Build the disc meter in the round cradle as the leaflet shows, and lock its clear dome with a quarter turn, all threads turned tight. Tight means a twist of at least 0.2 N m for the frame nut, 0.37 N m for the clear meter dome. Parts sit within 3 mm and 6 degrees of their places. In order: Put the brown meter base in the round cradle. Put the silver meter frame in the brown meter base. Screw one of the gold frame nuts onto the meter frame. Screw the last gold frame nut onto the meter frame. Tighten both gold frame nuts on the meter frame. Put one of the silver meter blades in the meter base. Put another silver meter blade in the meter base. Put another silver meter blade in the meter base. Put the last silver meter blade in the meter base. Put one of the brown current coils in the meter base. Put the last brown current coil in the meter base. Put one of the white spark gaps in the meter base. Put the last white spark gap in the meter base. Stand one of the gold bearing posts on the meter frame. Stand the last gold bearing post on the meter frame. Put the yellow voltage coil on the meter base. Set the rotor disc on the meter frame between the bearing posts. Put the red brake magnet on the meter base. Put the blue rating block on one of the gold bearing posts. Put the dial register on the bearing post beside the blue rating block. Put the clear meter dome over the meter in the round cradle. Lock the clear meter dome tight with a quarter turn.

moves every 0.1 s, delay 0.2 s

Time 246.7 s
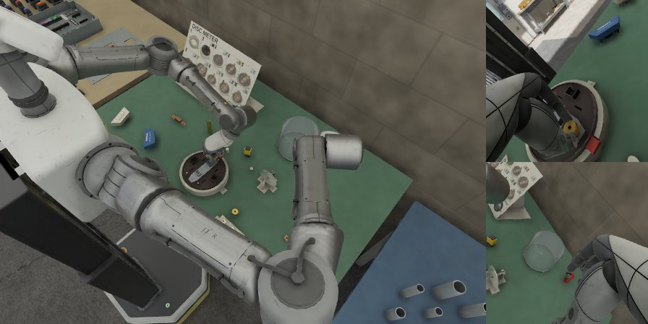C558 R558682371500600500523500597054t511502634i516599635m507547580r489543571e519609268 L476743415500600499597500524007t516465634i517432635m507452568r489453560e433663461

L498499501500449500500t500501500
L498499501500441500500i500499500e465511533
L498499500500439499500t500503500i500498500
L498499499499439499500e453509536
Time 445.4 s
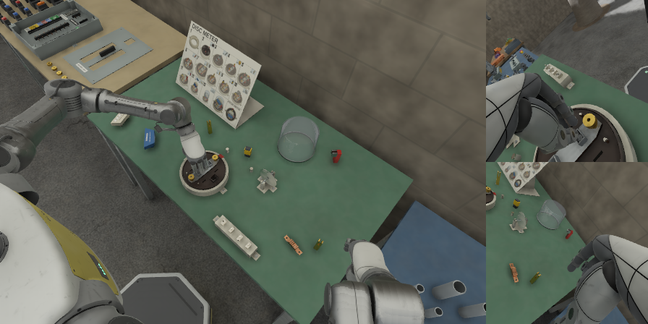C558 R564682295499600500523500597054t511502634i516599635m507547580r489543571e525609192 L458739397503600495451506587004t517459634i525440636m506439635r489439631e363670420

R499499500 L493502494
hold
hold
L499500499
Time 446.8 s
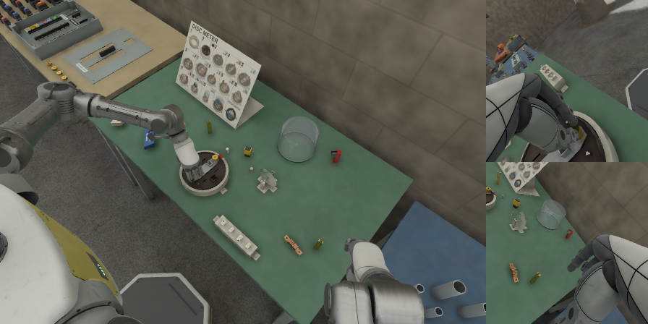C558 R564682295500600500523500597054t511502634i516599635m507547580r489543571e525610192 L454741392503600495447506585004t517459634i525440636m506440635r489439631e357672419

L498514500m501499502e504504499
L498516500t500501501
L498518500
L498520500
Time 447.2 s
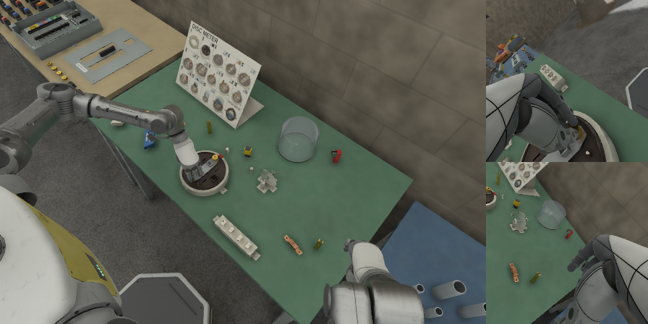C558 R564682295500600500523500597054t511502634i516599635m507547580r489543571e526610192 L454741392504600495448506585004t517459634i525440636m506439634r489439631e358672419

L498521500
Lt500502501m500499502
Li500499499
hold
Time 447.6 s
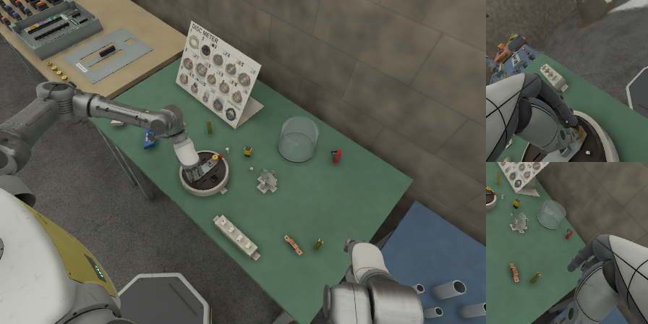C558 R564682295500600500523500597054t511502634i516599635m507547580r489543571e526610193 L454741392504600496447506585003t517459634i525440636m507439634r489439631e358671419

Lm500499503
L498521500499501501500t500498500i500502500m500499501
L498521500499506501500t501492498i499505499m500501500
L498522500499511501500t501486495i499508497m500503499
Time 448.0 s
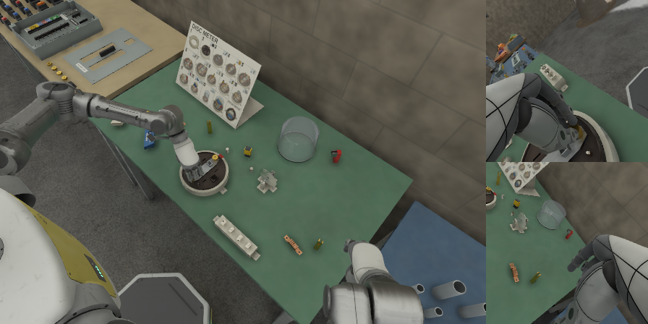C558 R564682295500600500523500597054t511502634i516599635m507547580r489543571e526611193 L454742392504600496447506585004t517459634i525439635m507439634r489439631e358671419

L499521500498514501500t501485494i499509496r500505500
L499521500498515501500t501484494i499510496
L499521499499515501500t502482493i498512496m500504499
L499521499500515500500t502479492i497514495
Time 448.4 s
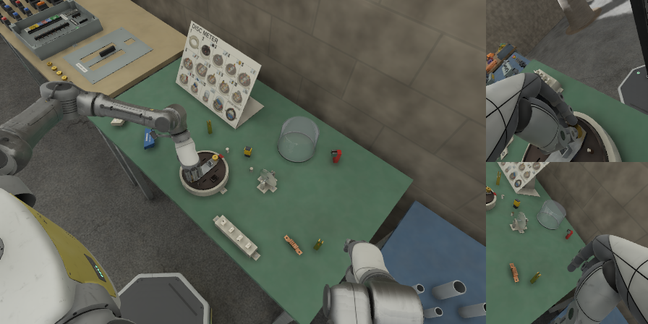C558 R564682295500600500523500597054t511502634i516599635m507547580r489543571e526610193 L454742393503600495459506591002t517457633i525439635m507440633r489440631e362671420

L500520498499515500500t502479492
L500520498499515501500t502480492
L501520498499515501500t502481493i499514495
L501520498499514500500t501484494i499513495
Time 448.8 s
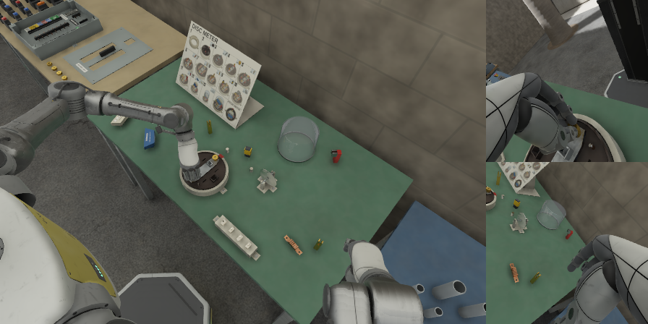C558 R564682295500600500523500597054t511502634i516599635m507547580r489543571e526610193 L454742393502600495479506598000t518456633i524438635m507442633r489444631e368671420

L501520497499510500500t501486495i499513496m500500501
Lt501488496i498511496m500499501
Lt500490497i498510497
Lt500491497i498509497m500498502
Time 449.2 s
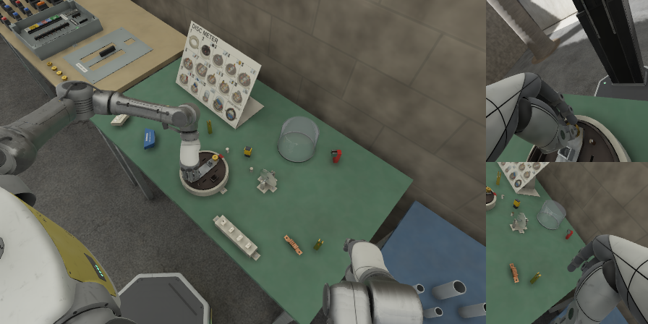C558 R564682295500600500523500597054t511502634i516599635m507547580r489543571e526610193 L453742393500600494496506600000t518455632i525438635m507444632r489444631e373671420

L501519496t500492497
L501515496t500497499i499505498m500495502r500497500
L501510496t498506501i499497499m500490503r500491500
L501505496t498513502i500492500m500487503r500487500
L501500497t497514503i500491501m500486504
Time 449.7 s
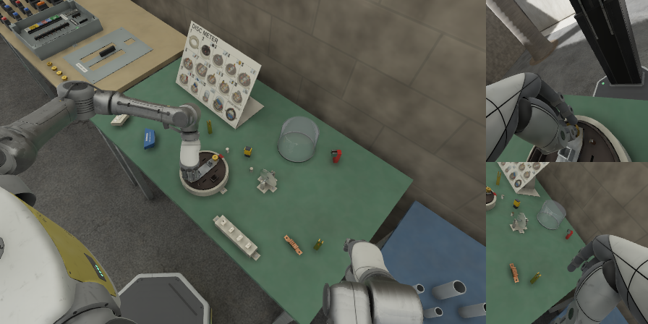C558 R564682295500600500523500597054t511502634i516599635m507547580r489543571e526610193 L453742393500600494497506600000t518455632i525439635m506444632r489443631e374671420

L501497497t497516503i500492501m500487504
L499495498500500499500t498511502i500498500m500489503r500498500
Lt500502500m500496501
Lt500498500m500502500
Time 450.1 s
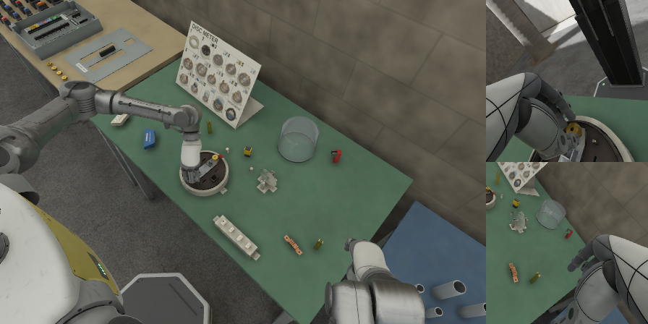C558 R565682295499600500523500597054t511502634i516599635m507547580r489543571e525610192 L454742393500600494497506600022t515468634i525430636m506431635r489430631e373671420

Lm500504499
Lt500498500
hold
hold
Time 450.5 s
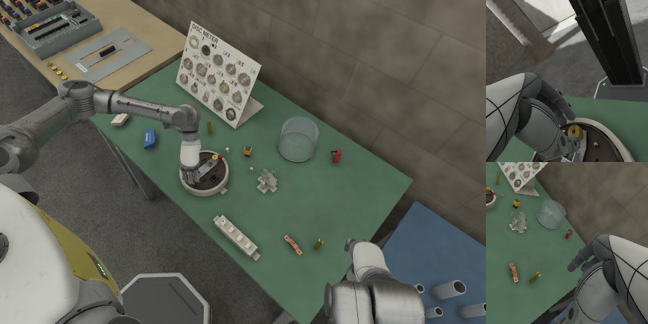C558 R564682295500600500523500597054t511502634i516599635m507547580r489543571e525609192 L454740392500600494497506600024t515470635i525430635m506429636r489430631e373671420

L500500499500493500500t500501500i500498500m500498500r500498500
L501501499500485500500e490501500
L500502500500481500500i500499500
L499503500500480500500
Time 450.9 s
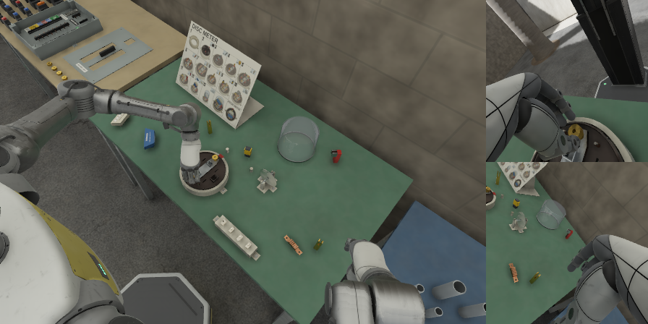C558 R565682295499600500523500597054t511502634i516599635m507547580r489543571e525609192 L454741392501600494493506600023t515469635i525430635m506430635r489429631e372671420

L498503500500480499500
L498502500500480499500
L498502500500483499500
L498501499500488499500e490499500
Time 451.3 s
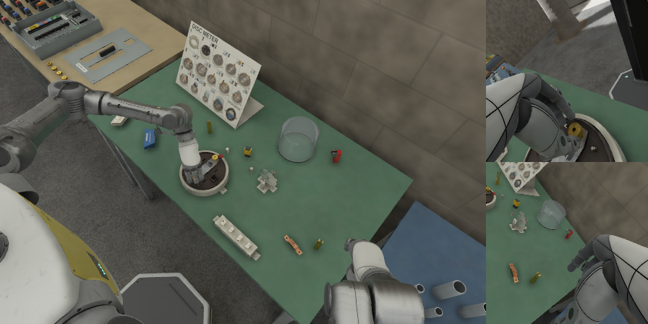C558 R564682295500600500523500597054t511502634i516599635m507547580r489543571e525609192 L455742392502600494465506593026t515470635i525429635m506428635r489428631e364671420

L499501500500494500500
L499501500t501497500i500501500m500502500r500502500
Lt501494500i500504500m500505500r500505500
Lt501494500i500504500
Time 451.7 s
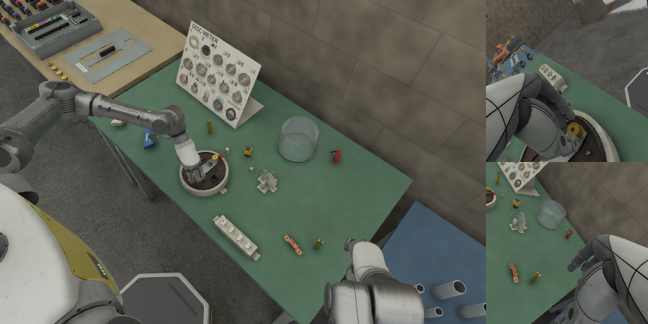C558 R564682295500600500523500597054t511502634i516599635m507547580r489543571e525610192 L455742392503600495448506585026t515470635i525429635m506428635r489428631e359671419

Lt500499500i500505500m500505500r500505500
Li500505500m500505500r500505500
L499500499i500499500m500505500r500505500
Li500499500m500505500r500505500
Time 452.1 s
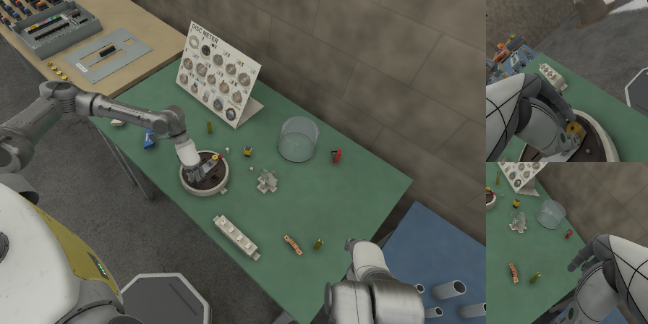C558 R564682295500600500523500597054t511502634i516599635m507547580r489543571e525610192 L455743392503600495448506585018t516466635i525432635m506433635r489433631e358671419

Lm500505500r500505500
Lt501490498i499505499m500502499r500503500
Lt502479493i499511496m500504497
Lt503472489i498515495m500506496
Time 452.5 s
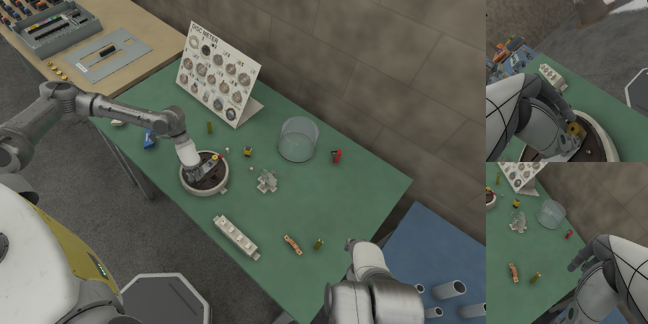C558 R564682295500600500523500597054t511502634i516599635m507547580r489543571e525610192 L455743392503600495448506585017t515468635i525432636m506438636r489439631e359671419

Lt503470488i498516494m500507496
Lt502473490
Lt502480492i498511496
Lt502480491
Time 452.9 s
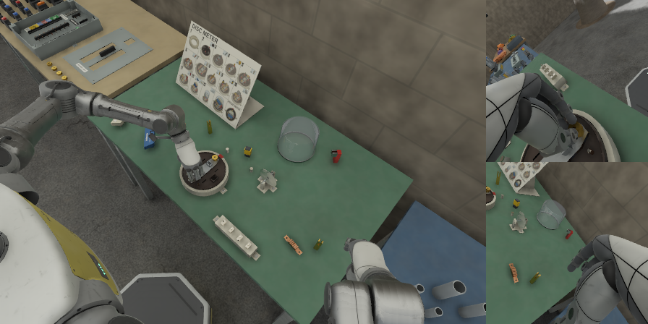C558 R564682295500600500523500597054t511502634i516599635m507547580r489543571e525610192 L455742393503600495448506585003t517458632i524438634m506440634r489441631e359671420

Lt502479490i498512495
Lt502478490i498513495
Lt502477489m500507496
L498504499t502476488i498514494
L498506499t502475488i498515494
L498507499t503474487m500508496
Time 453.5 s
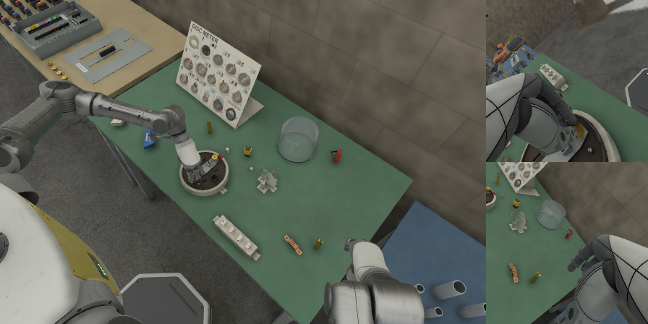C558 R564682295500600500523500597054t511502634i516599635m507547580r489543571e525610192 L455742393503600495448506585002t518457632i524438634m506440634r489441631e359671420

L498509499t503473486i498516493
L498511499t503472486
L497512499500500500500t503471485i498517493m500509496
L497514499t503471484
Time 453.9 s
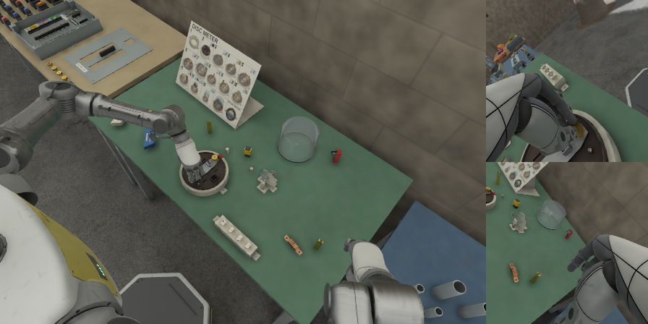C558 R564682295500600500523500597054t511502634i516599635m507547580r489543571e525610192 L455742393503600495448506585002t518457632i524438634m506440634r489441631e359671419

L497515499t503470484i498518492m500509495
Lt504469483m499510495
Lt504468483i497519492
L497515498t504467482
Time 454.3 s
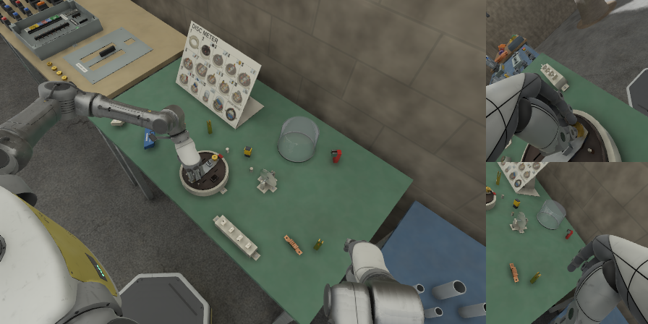C558 R564682295500600500523500597054t511502634i516599635m507547580r489543571e526610192 L455742393504600495447507585002t518457632i525438634m507439634r489441631e359671419

Lt504467481i497520491
L497515498500502500500t504467481
L497515498500508500500t504467481
L497515498501515501500t504467481
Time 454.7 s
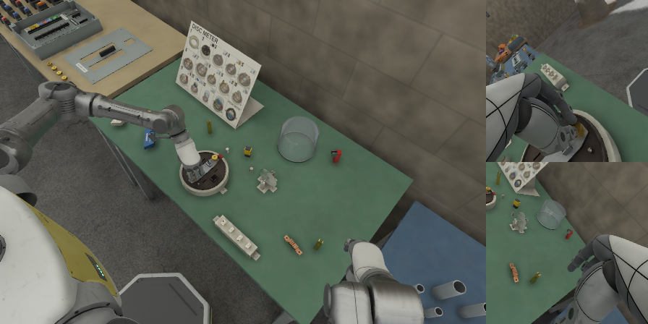C558 R564682295500600500523500597054t511502634i516599635m507547580r489543571e526610192 L455742393504600494447507585000t518456632i526438634m505445632r489441631e359672419

L497515498501518501500t504467481
L496515498500518501500t504467481
L496515498500514500500t504467481
L499500501500500500500t504467481
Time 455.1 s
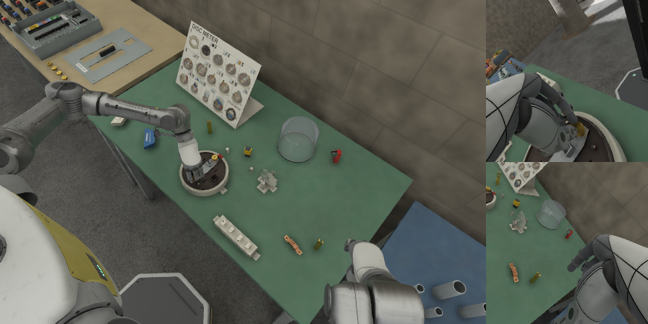C558 R564682295500600500523500597054t511502634i516599635m507547580r489543571e526610192 L456742393503600494464507593000t518456632i526438634m505448630r489441631e364671420

Lt504467481
Lt504468482
Lt504469482
Lt504469482
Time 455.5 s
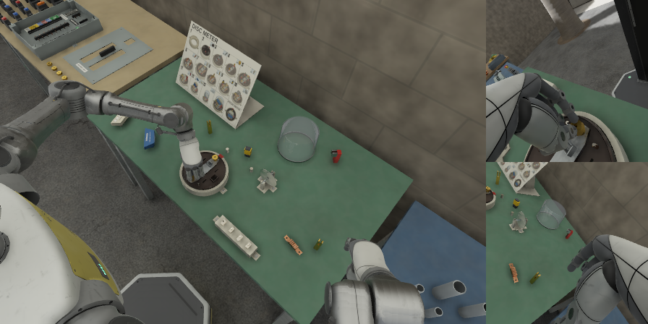C558 R564682296500600500523500597054t511502634i516599635m507547580r489543571e525610192 L456742393502600493466507594000t518455631i528437634m505448630r489441631e365671420

Lt503469483
L498500499t503473486i494518492m500499500r500499500
L498498499t500489496i496508497m501491503r500494500
L499496499t498510502i497496500m501487504r500490500
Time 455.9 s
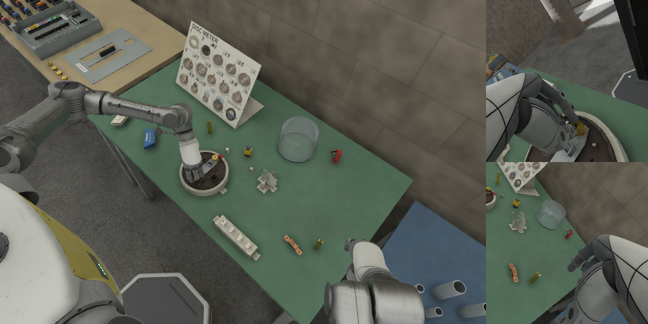C558 R564682295500600500523500597054t511502634i516599635m507547580r489543571e525609192 L456742393502600493467507594000t518455631i528437634m505448630r489441631e365671420

L499494499t497515503i499493501m501484504r500490500
L499492499t497517503i499492501
L498493500t498509501i500495501
L498495500i500499500
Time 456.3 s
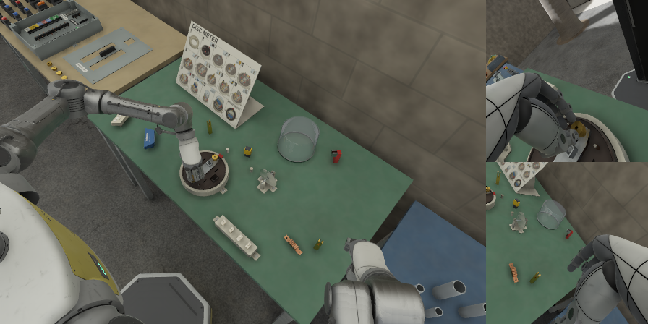C558 R564682295500600500523500597054t511502634i516599635m507547580r489543571e525609192 L456740393502600493467507594016t516465634i525432635m506433635r489431631e365671420

Lt500499500
L499499500
hold
hold
L503499504500498500500t500501500i500499500m500499500r500499500
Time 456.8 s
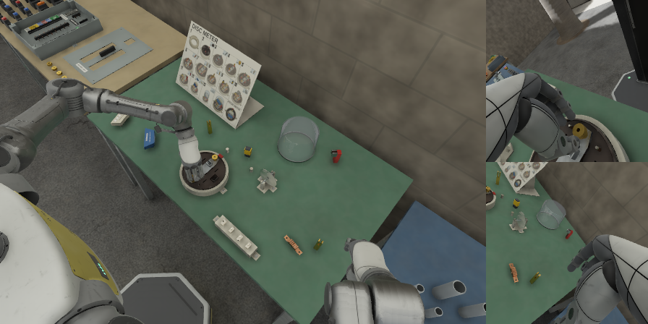C558 R564682295500600500523500597054t511502634i516599635m507547580r489543571e525610192 L455739393502600494467507594024t515469634i525429635m507429635r489429631e365670420

L509498511500494500500
L515497517500489500500r500499500
L518496521500485500500
L519496522501483499500
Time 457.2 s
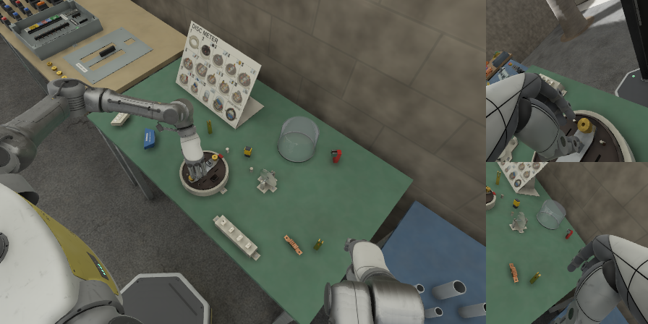C558 R564682295500600500523500597054t511502634i516599635m507547580r489543571e525610192 L458738396502600493461507592026t515470634i525428635m507429635r489428631e366670420

L519497522501482499500
L518499521501483500500e508497501
L517500519501484500500e509499500
L515501517501486499500e507502499
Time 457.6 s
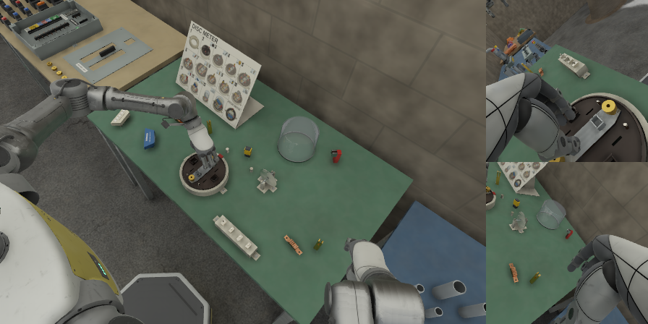C558 R564682295500600500523500597054t511502634i516599635m507547580r489543571e525610192 L467737406504600495440506579026t515470634i525428635m507428635r489428631e368670420

L513503514500488499500
L509506511500491499500
L506508508501493500500
L503507504
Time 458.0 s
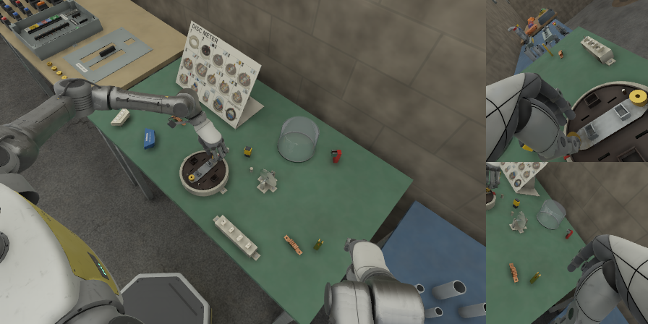C558 R564682295500600500523500597054t511502634i516599635m507547580r489543571e525610192 L474738413504600495425506566026t515470634i525428635m507428635r489428631e371670420

L500503501
hold
hold
L498502501500499499500
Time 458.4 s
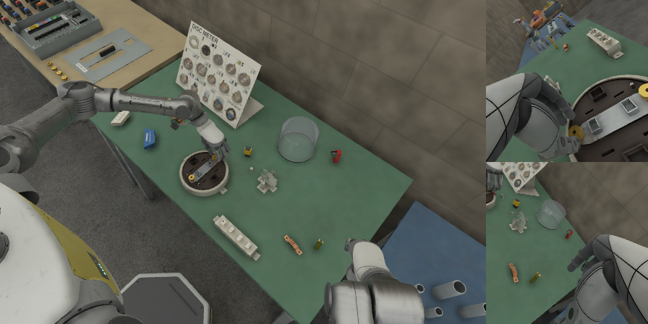C558 R564682295500600500523500597054t511502634i516599635m507547580r489543571e525609192 L476741414504600497422505563026t515470634i525428635m507428635r489428631e372671420

L498504502
L498504502
hold
hold
L499500499t500498500i500502500m500502500r500502500
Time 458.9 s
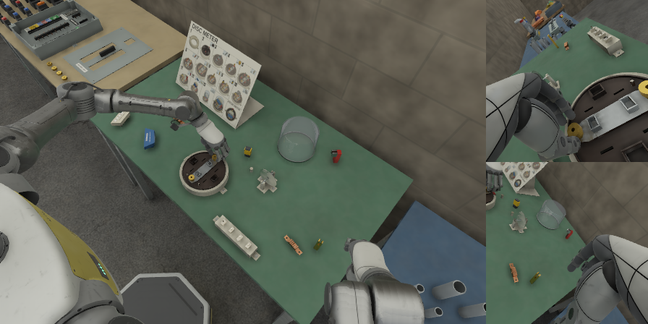C558 R564682295500600500523500597054t511502634i516599635m507547580r489543571e525609192 L476742415505600497422506562026t515470634i525428635m507428635r489428631e372672419

Lt501494500i500505500m500505500r500505500
Lm500505500r500505500
Lt500499500i500505500m500505500r500505500
Li500505500m500505500r500505500
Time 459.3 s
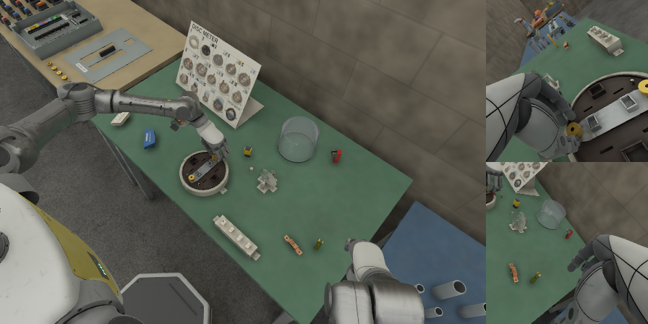C558 R564682295500600500523500597054t511502634i516599635m507547580r489543571e525609192 L476743415505600497422506562022t515468634i525430635m507430635r489430631e372672419

Li500501500m500505500r500505500
Lm500505500r500505500
Lt500497499i499502499m500501499r500505500
Lt502482495i498511497m500504498
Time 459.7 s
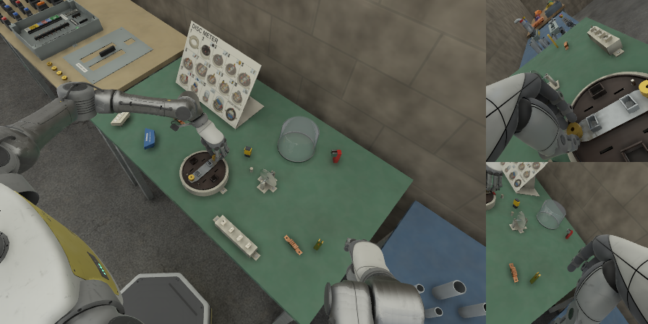C558 R564682295500600500523500597054t511502634i516599635m507547580r489543571e525609192 L476743415505600497422506562017t515468635i525434636m507437636r489437632e372672419

Lt503472490i498516494m499507496
Lt503469488i498517494m499508496
Lt502478492i498513495m500507497
Lt501483493m500504498
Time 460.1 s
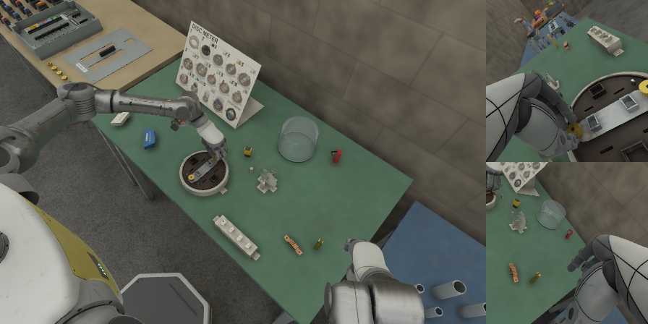C558 R564682295500600500523500597054t511502634i516599635m507547580r489543571e525609192 L476742415505600497422506562011t516464634i525436635m506438635r489441632e372672419

Lt501482493i498511496m500505498
Lt501481492
Lt502480491i498512495
Lt502479491i498513495m500506497
L498503500t502478490
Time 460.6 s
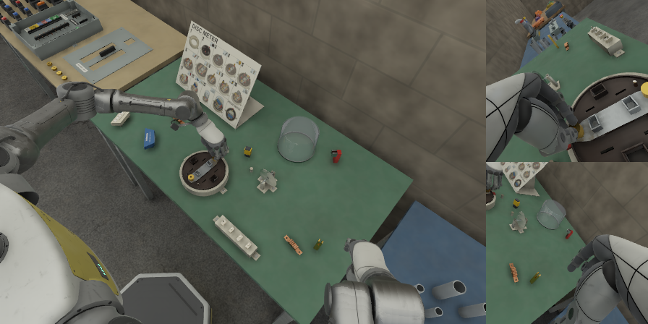C558 R564682295500600500523500597054t511502634i516599635m507547580r489543571e525610192 L476742415505600496422506562003t517458632i525439634m506440634r489442631e372672419

L498504500t502477489i497514494
L497506500500500500500t502476489
L497507500t502475488i497515493m500507496
L498509500t502474487
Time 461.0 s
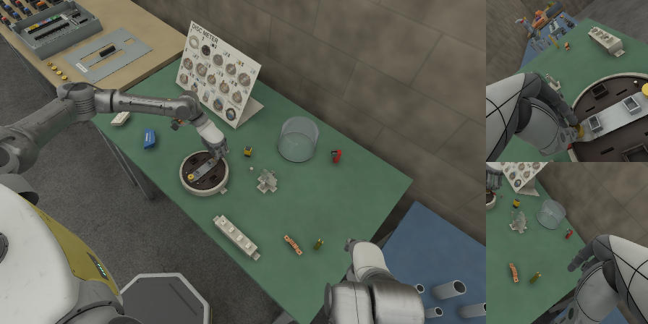C558 R564682295500600500523500597054t511502634i516599635m507547580r489543571e525610192 L476742415506600496422507562002t517458632i525439634m506440634r489442631e372672419

L498511500t503473487i497516493
L498512500t503473486i497517493m500508496
L498514500t503472485i497517492
L497515500t503471485i496518492
